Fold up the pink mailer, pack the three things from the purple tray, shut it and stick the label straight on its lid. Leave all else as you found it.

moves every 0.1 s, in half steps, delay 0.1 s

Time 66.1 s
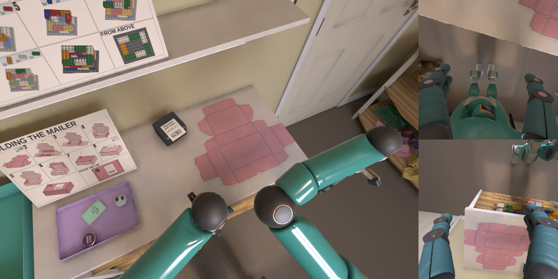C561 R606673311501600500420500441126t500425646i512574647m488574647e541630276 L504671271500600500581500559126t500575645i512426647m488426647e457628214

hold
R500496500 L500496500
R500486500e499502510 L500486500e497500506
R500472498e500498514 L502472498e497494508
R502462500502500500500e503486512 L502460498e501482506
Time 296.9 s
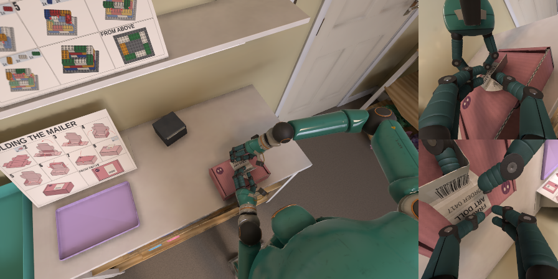C561 R531707342440580495421439495011t500486645i512514647m488514647e639648348 L537703324503526596572566479020t500522645i512484647m488484647e532713198

Rt500482504 Lt500496500
Le487502503
Rt500483504 Le465506507
Le448506509
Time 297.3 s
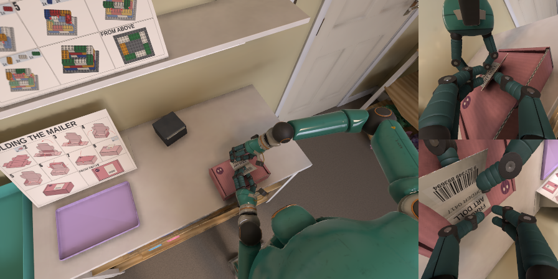C561 R531707342440579495421439495012t500485645i512514647m488514647e639648348 L538703323503527596572566479016t500518645i512484647m488484647e528714198

Rt500484504 Le442504513
L501500498t500502500i500498500m500498500e451502509
Rt500485504 L505502491e479500498
L507500486m500498500e499498488
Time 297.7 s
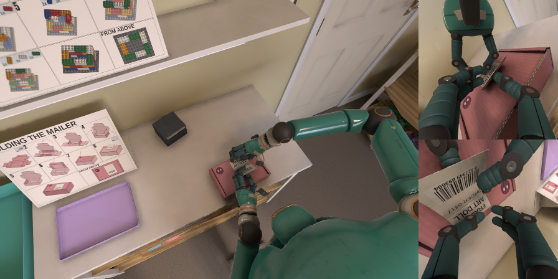C561 R531707342440580495421439495012t500485645i512514647m488514647e639647348 L537702323503526596572566479017t500518645i512484647m488484647e520715199

R506512501t500485504 L508498484e508496484
Rt500485504 L508498484e509494482
Rt500486504 L508498484e509494482
L508500484e509496482
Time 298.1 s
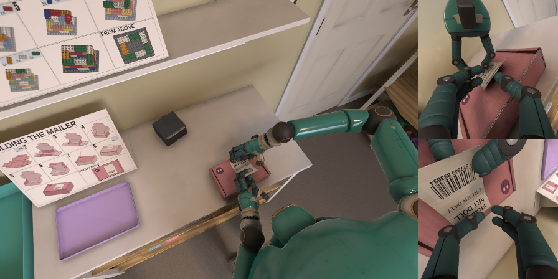C561 R531707343440580495421439495012t500485645i512514647m488514647e639647348 L539702320503526596572566480020t500519645i512482647m488482647e521714196

Rt500487503 L508500484e509496482
R504514500 L507500486e505496485
Le504496493
R504512500t500487504
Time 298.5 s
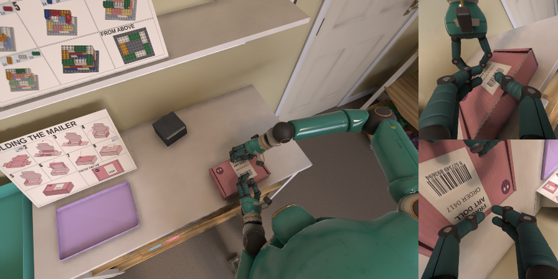C561 R531707342440580495421440495011t500485645i512514647m488514647e639648348 L541702316503526596572566480020t500519645i512482647m488482647e522713192

hold
L500502500
Rt500487504
R504514500 L498500499499500502500
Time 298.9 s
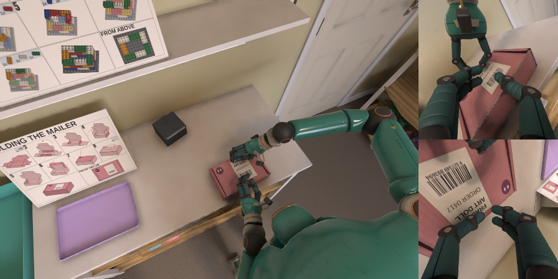C561 R531707342440580495420440495011t500486645i512514647m488514647e639647348 L541702316503526596572566480020t500519645i512482647m488482647e522713192

L487494495499514511500
R504512500t500487504 L471484490501532521500
Rt500487504 L460478486502542526500
L458480485502544528500t500502500i500497500m500497500
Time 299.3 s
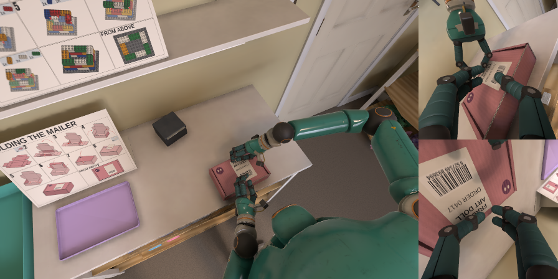C561 R531708343440580495420440495011t500486645i512514647m488514647e639648348 L537700314515527595560574469020t500519645i512482647m488482647e507712194

L447482484501540525500t500511500i500489500m500489500
L433486482500534522500t500514500i500485500m500485500
L426486478501532521500
L426488478501532521500t500506500
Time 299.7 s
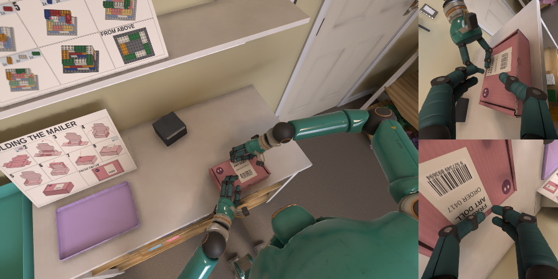C561 R531708342440580495420440495011t500486645i512514647m488514647e639648348 L525696310537531588534583456042t500530645i512471647m488471647e467694197

L428490479501532521500
L433490482500528518500
L448492487500520513500
L464494491499516511500
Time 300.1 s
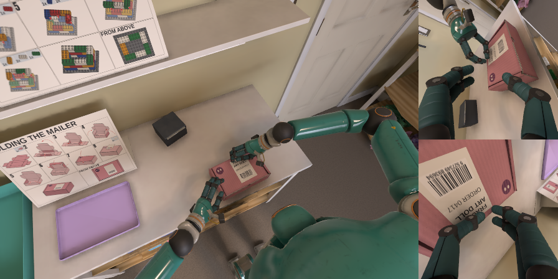C561 R531708343440580495420440495011t500486645i512514647m488514647e639648348 L511694305550537578512586451050t500534645i512467647m488467647e443656198

L469496491500514509500
L468496493500514509500
L468496493500512509500
L468494493501512507500
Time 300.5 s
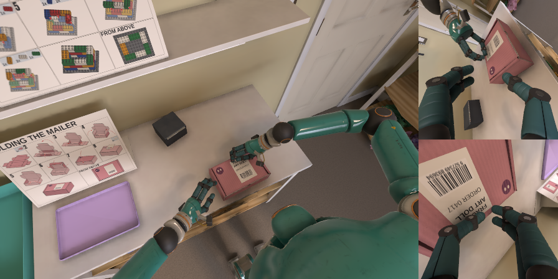C561 R531708343440580495420440495011t500486645i512514647m488514647e639648348 L504693303555541572500587451050t500534645i512467647m488467647e439634203

L479498492500510504500
L493500496
hold
hold
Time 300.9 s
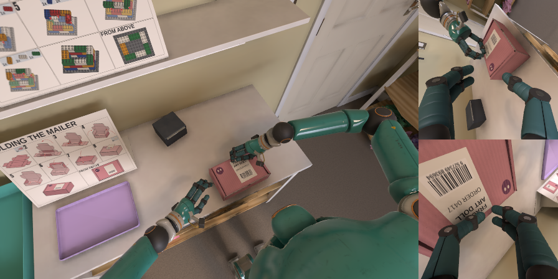C561 R531708343440580495420440495011t500486645i512514647m488514647e639648348 L500692301558542570495587451050t500534645i512467647m488467647e440624206

Rt500487505
hold
R508512488
R515512474t500487504
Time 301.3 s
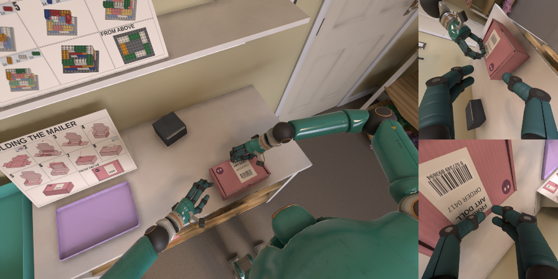C561 R532707342440580495420440495010t500486645i512514647m488514647e639647348 L500692301558542569495587451050t500534645i512467647m488467647e440624206

R522512462
R524510458
R524510458
R523510460t500487503
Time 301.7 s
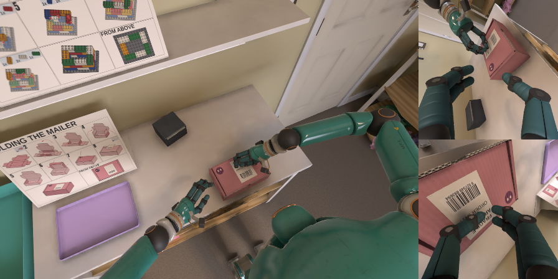C561 R535708335440580495420440495011t500486646i512514647m488514647e642648347 L500692301558542569495587451050t500534645i512467647m488467647e439624206

R521510459
R521510459
R511510461
R494508463
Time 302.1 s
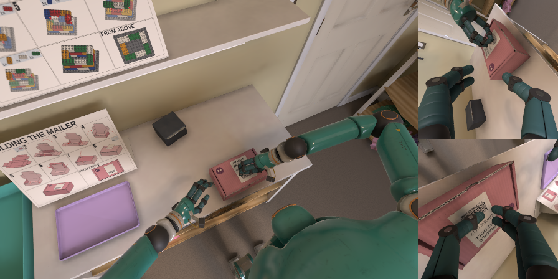C561 R539708327440580495420440495012t500485646i512514647m488514647e645650346 L500692301558542569495587451050t500534645i512467647m488467647e440624206

R480508474t500489503
R470510489t500491502
R469510509
R473510527t500492502
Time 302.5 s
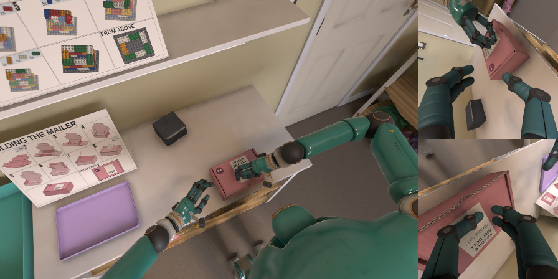C561 R535707323441580495420440495014t500483645i512514647m488514647e641652347 L500692301558543569495587451050t500534645i512467647m488467647e440624206

R478510538t500493503
R481508542
R481508542t500493503
R479508541
